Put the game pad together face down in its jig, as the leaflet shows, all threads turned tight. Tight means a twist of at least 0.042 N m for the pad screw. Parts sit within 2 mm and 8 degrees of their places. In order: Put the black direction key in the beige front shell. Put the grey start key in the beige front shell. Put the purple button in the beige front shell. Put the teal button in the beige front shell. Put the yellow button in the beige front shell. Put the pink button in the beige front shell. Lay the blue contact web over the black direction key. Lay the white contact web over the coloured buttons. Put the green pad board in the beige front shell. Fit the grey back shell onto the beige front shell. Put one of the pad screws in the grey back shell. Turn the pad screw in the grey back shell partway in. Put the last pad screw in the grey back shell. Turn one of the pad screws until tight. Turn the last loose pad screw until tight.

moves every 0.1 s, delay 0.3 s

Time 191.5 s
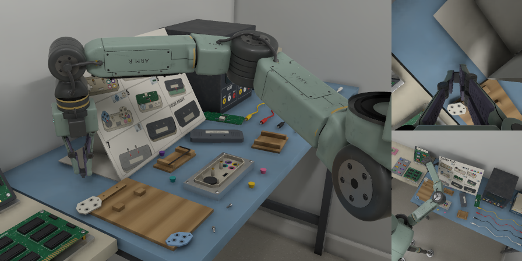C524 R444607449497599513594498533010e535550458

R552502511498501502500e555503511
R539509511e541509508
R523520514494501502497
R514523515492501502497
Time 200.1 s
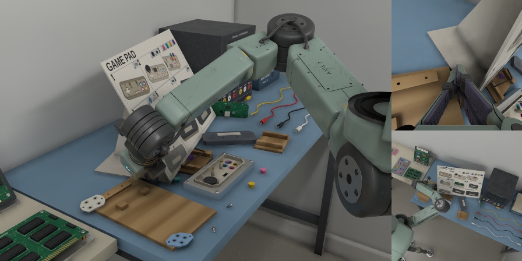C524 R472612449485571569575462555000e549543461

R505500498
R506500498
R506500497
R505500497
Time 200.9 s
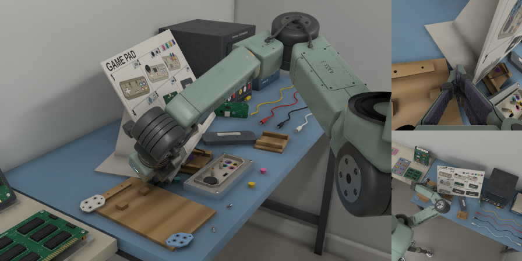C524 R476612447485571569575462555000e551542461

R503500498
hold
hold
hold
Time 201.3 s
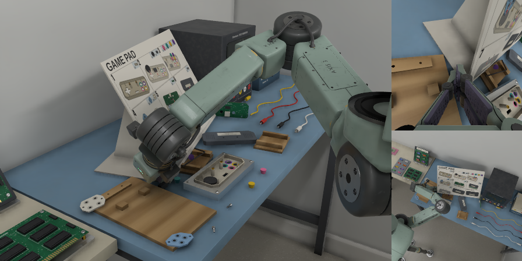C524 R479612446485571569575462555000e552542461

R499499500
R496496496
R493491492
R492486488
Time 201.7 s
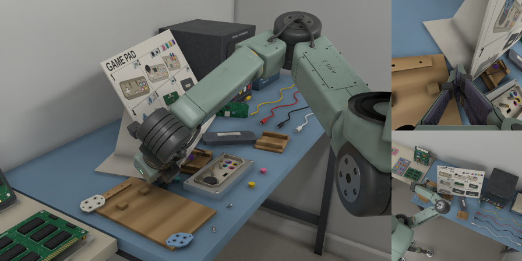C524 R478612446485571569575462555000e552542461

R493482486
R496475481
R498468477500500500524
R499462479
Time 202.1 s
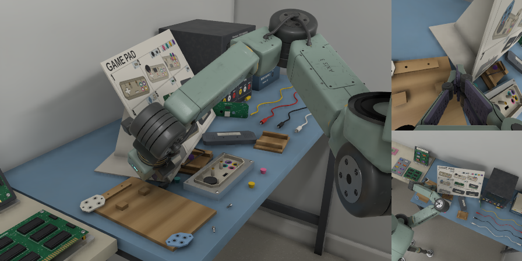C524 R476607441485571569575462555000e548540459

R500461483
R501467489
R501477494
R500488498
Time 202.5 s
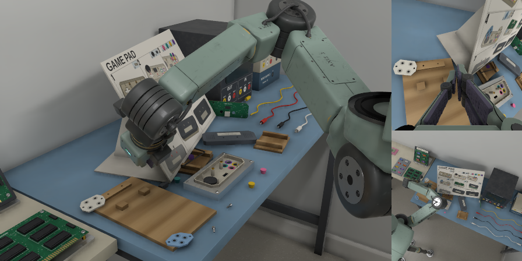C524 R475592433485571569575463555009e546533455

hold
R500500500
hold
hold
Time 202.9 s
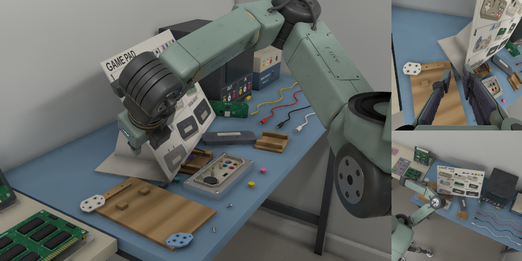C524 R475586431485571569575462555024e546530454

B500502500
B500507500
B501513500
B501518500
B502523500
B502527500
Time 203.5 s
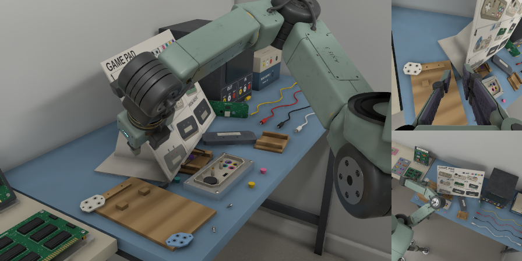C524 R474586430485571569575462555024e545530452

B502532500
B502535500
B502538500
B503541500
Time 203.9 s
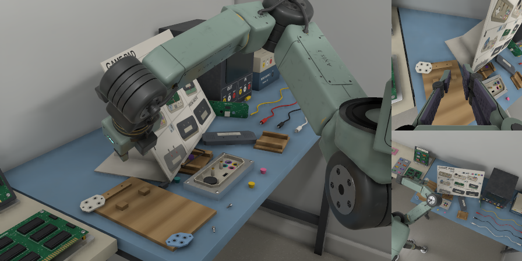C524 R468586422485571569575462555024e538530444

B503543499
B503544499
B502545500
B503546500
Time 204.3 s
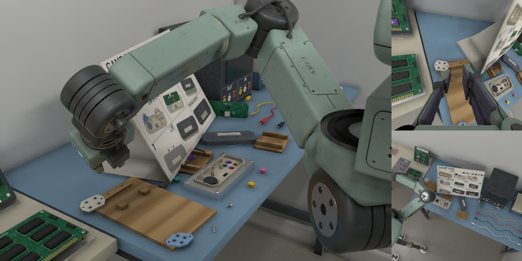C524 R458586410485571569575462555024e527530431

B503545500
B503543500
B502541500
B502539500
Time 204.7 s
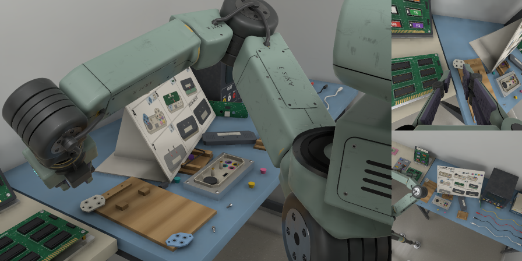C524 R446586395485570569575462555024e515530416

B502536500
B502533500
B502528499
B502524500
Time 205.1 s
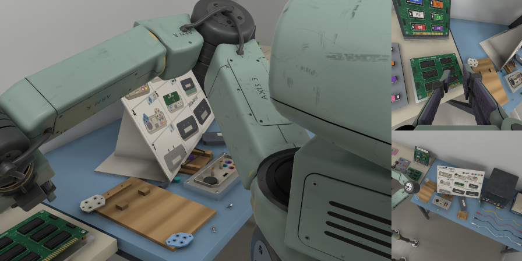C524 R435586382485571569575462555024e505530403

B501518500
B501513500
B501508500
hold
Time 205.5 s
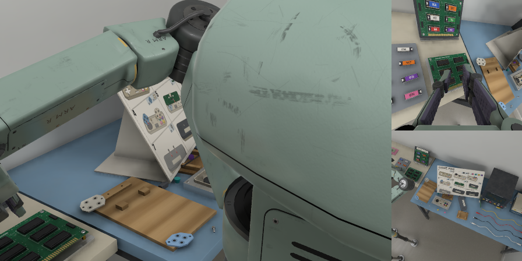C524 R428586373485571569575462555024e498530396

hold
hold
hold
hold
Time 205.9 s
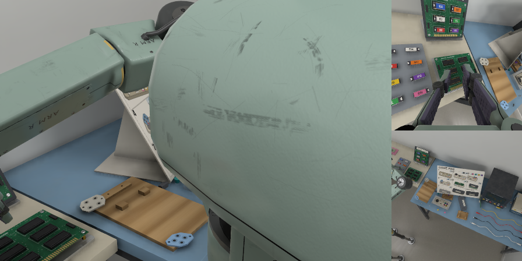C524 R426586371485571569575462555024e497530394

R503498508502502500503
R506495518505504500500
R511491531509506500500
R515488541512508500500
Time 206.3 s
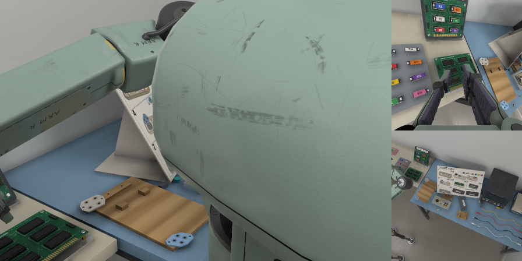C524 R427586372486570570575462554024e497530394

R518486547514509500500
R518485550515510500500
R518485551516511500500
R518485550515510500500e515495499
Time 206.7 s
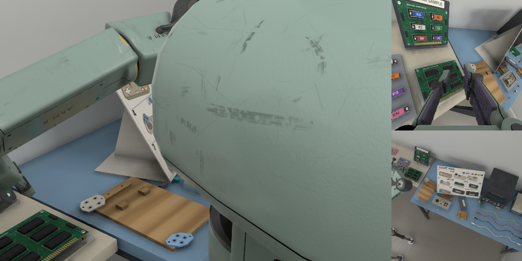C524 R432581388494558581580455539027e505526394

R519484550515510500500e514500501
R519485550515510500500e513502502
R518485550516510500500e510502502
R518485550516510500500e508503502
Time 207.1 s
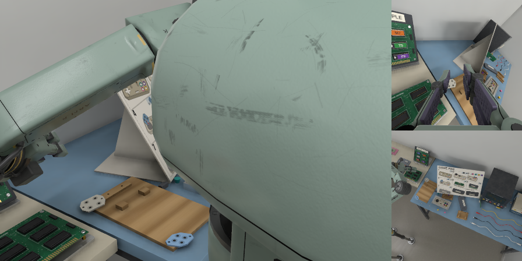C524 R441574412508538592585448513027e512523393

R518485549515510500500e506503502
R518485549515510500500e504503502
R516487544513509500500e502503502
R515491540511507500500
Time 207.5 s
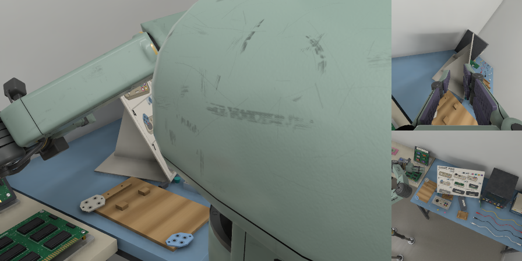C524 R448569430521519596585448492027e516524394

R510496529506503500500
R507498521503501500500
R503499511
hold
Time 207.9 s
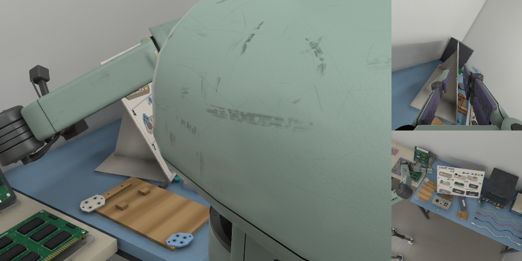C524 R454565446531505595583450476027e518525395

hold
hold
R502501507
R504502515
R506502520
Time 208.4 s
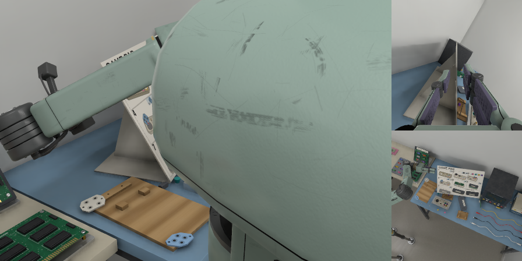C524 R454564449531504595583450476027e518526395

R506502520
R505501517
R504501513e507508505
R503501511e508511506
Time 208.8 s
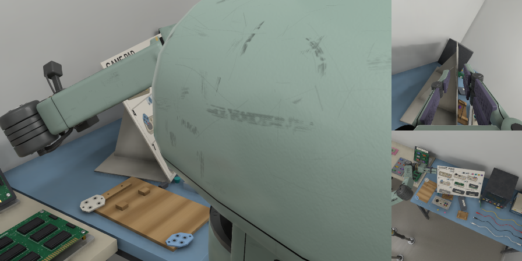C524 R456565455531504595583450475027e520527395

R503501509e507511506
R502500505
hold
hold
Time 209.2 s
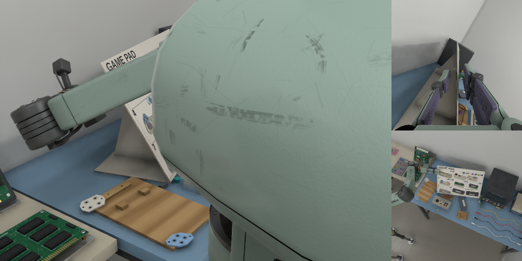C524 R458566461531505595583450476027e523530397

R499500500500500500473
hold
R500500500
hold
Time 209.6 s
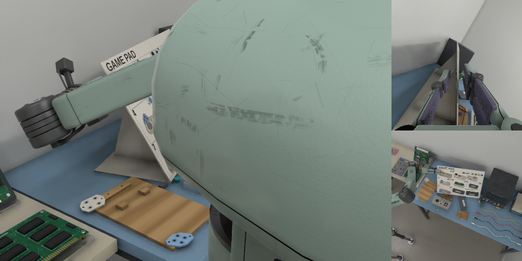C524 R458566461531504595583450476027e523531398

hold
hold
hold
hold
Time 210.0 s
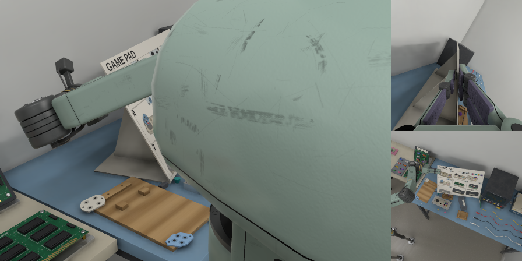C524 R458566461531505595583450476003e523531398

hold
hold
R499499500
R498498502499500500500
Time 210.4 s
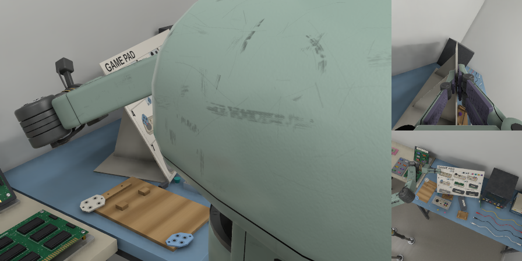C524 R458566461531505595583450476003e523531398

R497496503
R498496503499500500500
R497497503
R496498503500500500500
R495499502
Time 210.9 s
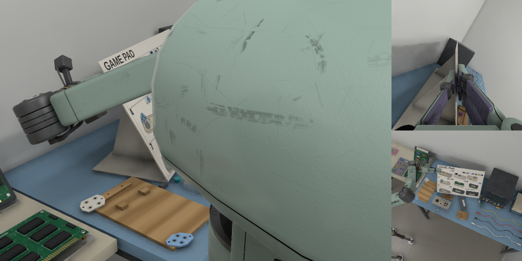C524 R457565462531506595583450476003e523530397

R495499502500500500500
R496498502500500500500
R495498503500500500500
R495499503500500500500
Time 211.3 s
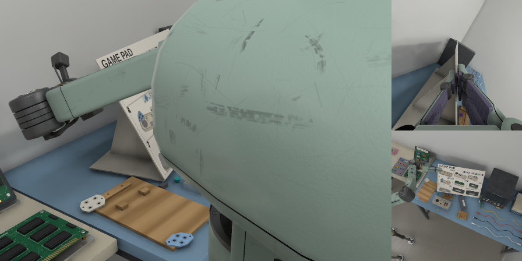C524 R455564463532507595583450475003e521531398

R495499502
R495499502
R495499502
R495499503
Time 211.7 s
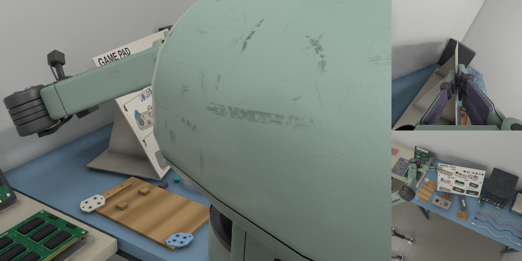C524 R453564464533507594583450475003e519531398

R495499503501500500500
R495499502
R496499502
R496498502
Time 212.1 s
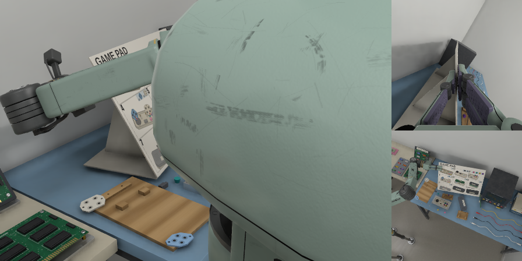C524 R451563466533507594583450474003e517532398

R495498503501500500500
R495499502
R498499501501500499500
hold
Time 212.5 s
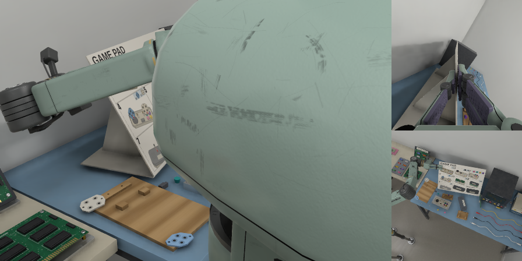C524 R450563466534507594583450474003e515533399

hold
hold
R495500503501502500500
R489500507500503500500
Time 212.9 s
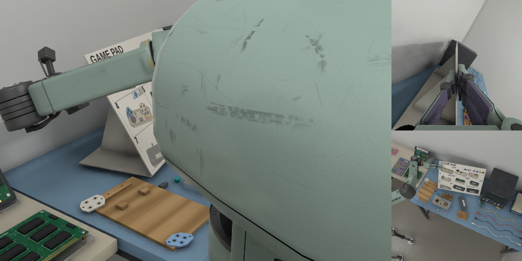C524 R449563467534507594583450474003e514533399

R486500508500504500500
R486499508500503500500
R487499509500503500500
R487500509501503500500
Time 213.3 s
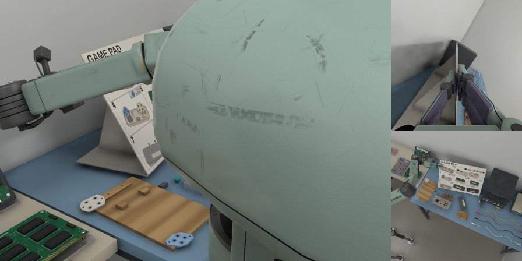C524 R445563469538507592582450471003e509535399

R486500508501503500500
R485499506501503500500
R484499502501503500500
R482499498501503499500
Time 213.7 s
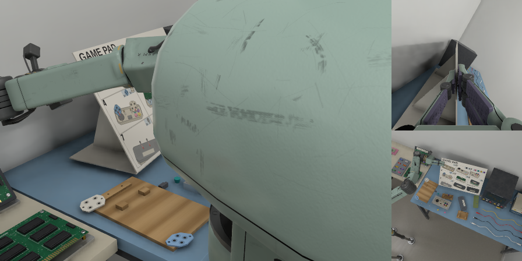C524 R440563473543507590580450466003e500539399

R481500494501503499500
R480500491
R482500491501502499500
R483500490501503499500
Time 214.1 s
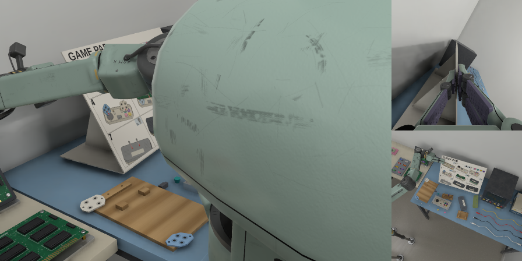C524 R432563472548507587578450462003e490542398

R484502489
R484502488501501500500e482501491
R486501488501501500500e482496489
R487501488501501499500
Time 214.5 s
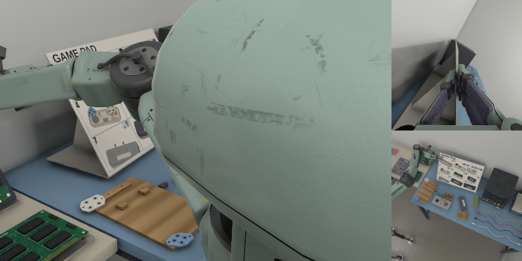C524 R425564468551507586576450459003e481545395

R490502490
R493503494502500499500
R495502495
R497502496502500499500
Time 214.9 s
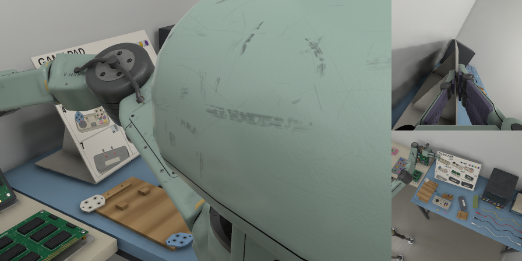C524 R420564464552506585576450458003e475545391

hold
hold
R500499500501501499500
hold
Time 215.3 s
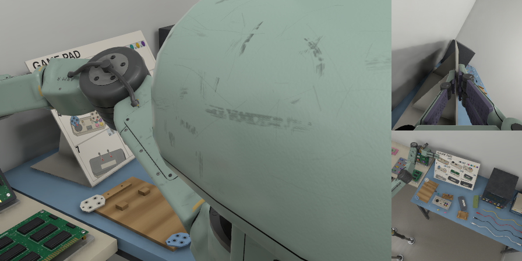C524 R419566462552505585575450457003e474546391

hold
R500500500
R500501500500500500516
hold
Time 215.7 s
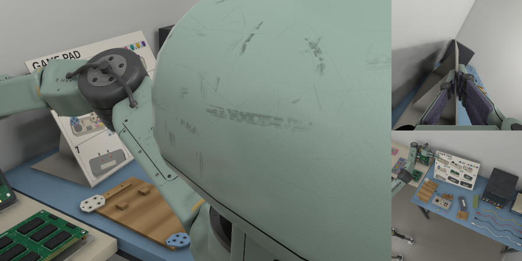C524 R419566462552505585575450457003e473546391

hold
hold
hold
hold
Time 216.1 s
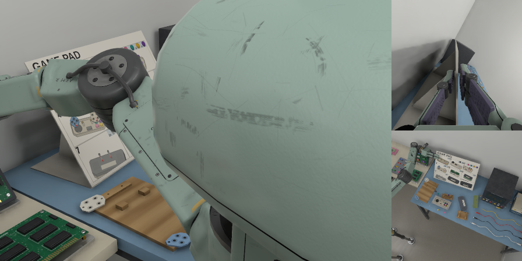C524 R419566462552505585575450457020e473546391

R499500499
R495500492
R491500484
R488499479
R489498478500498500500e492489491
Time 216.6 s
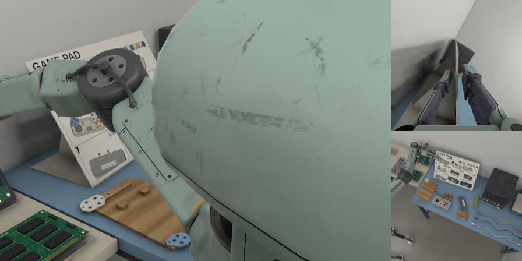C524 R418566462552505585575450457022e473546390

R496499477500491500500e512476498
R507499477500482500500
R517500477500476500500
R519501475499473501504
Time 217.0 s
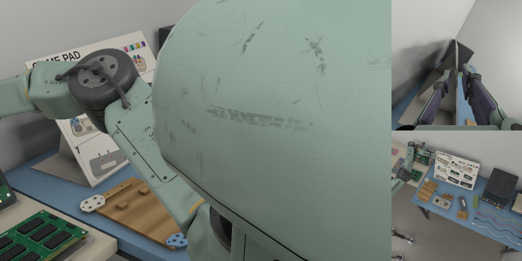C524 R414565453550505586576450459022e472541388

R517505470495476502500e558480511
R515507465489481504500e554500516
R513510457483484506500e550511518
R513511451480485507500e544510513
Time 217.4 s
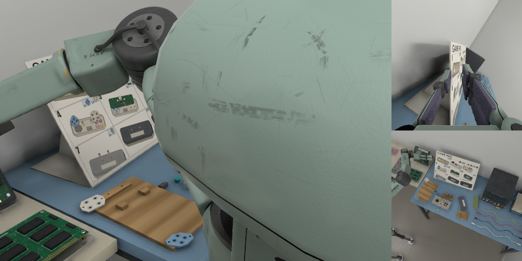C524 R420566443518505598586450487025e495529393

R512513447478485507500
R512515448478485507500
R512516447477485507500
R512516447477485507500
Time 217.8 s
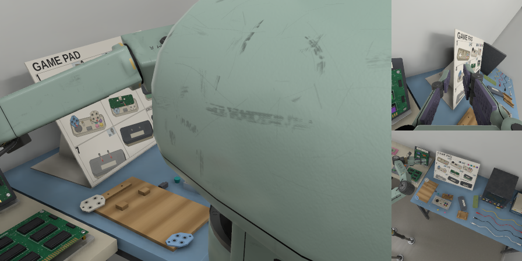C524 R425570424493529596589458519026e513532398

R511515449478486506500
R511516448477485507500e532525506
R511516448477485507500e532529506
R511515452478485507500e528536505
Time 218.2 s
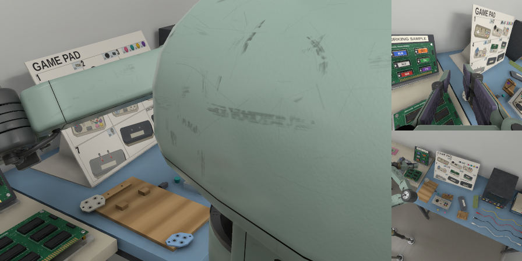C524 R430576403470555578585477548026e527540402

R509514458481487506500
R506510468485490504500
R503506480490494502500
R501503490494497501500
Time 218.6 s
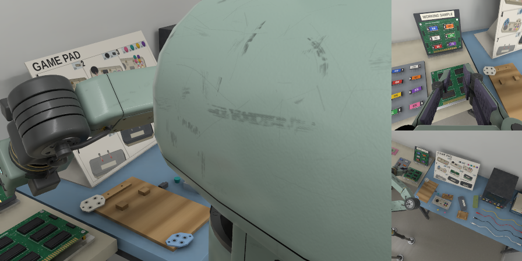C524 R435583382450571550573503568026e539553404

R500501497
hold
hold
hold
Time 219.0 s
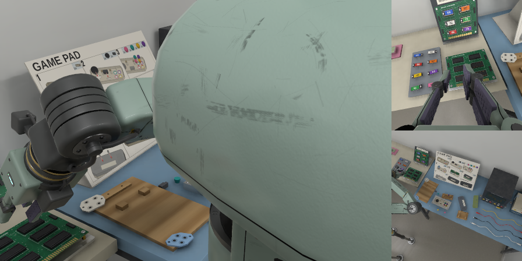C524 R436585375445575538568513572026e541558405

hold
B500498500
B500494500
B500490500
B499486500
B499482500
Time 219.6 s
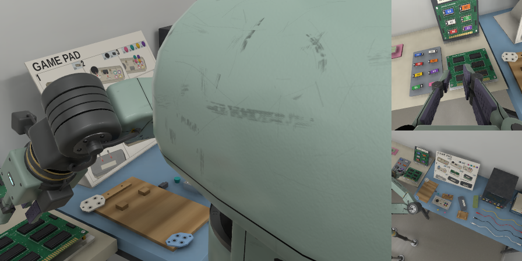C524 R436585375445575538568513572026e541558405

B499479500
B499475501
B499471501
B499468500
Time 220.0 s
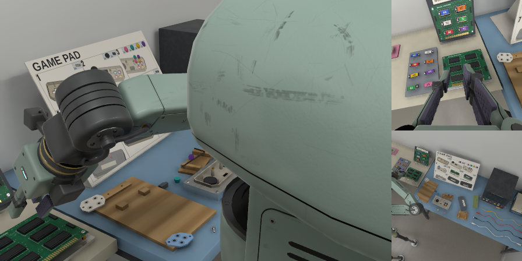C524 R440585380445575538568513572026e545558411

B499465500
B499463500
B499461501
B498459501
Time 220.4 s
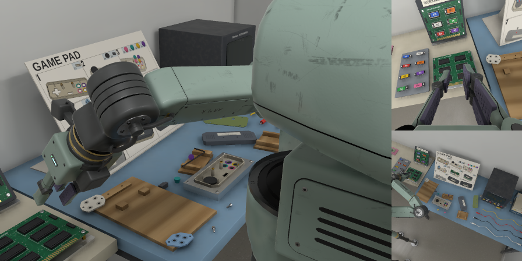C524 R448585389445575538568513572026e553558421

B498456501
B498455500
B499454500
B499454500
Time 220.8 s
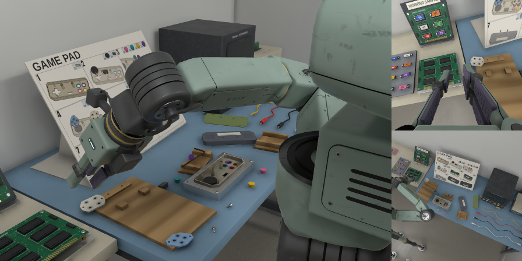C524 R458585402445575537567513573026e563558434

B499453501
B498453501
B498455501
B498455500
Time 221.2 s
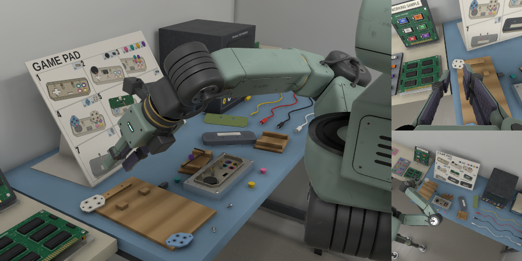C524 R469585417445575537567513573026e575558450

B498456500
B498456500
B499459501
B499461501
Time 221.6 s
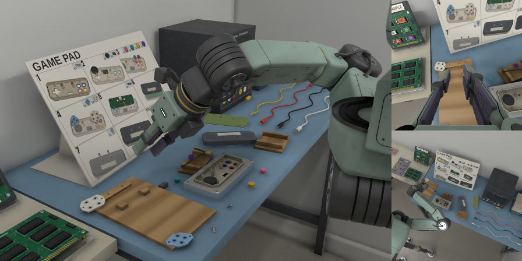C524 R481585432445575537567513573026e586559464

B499463501
B499466500
B499469500
B499473500
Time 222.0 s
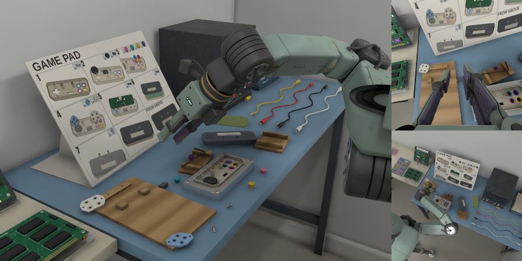C524 R491585445445575537567513573026e596559477

B499477501
B499480500
B499483500
B500487500
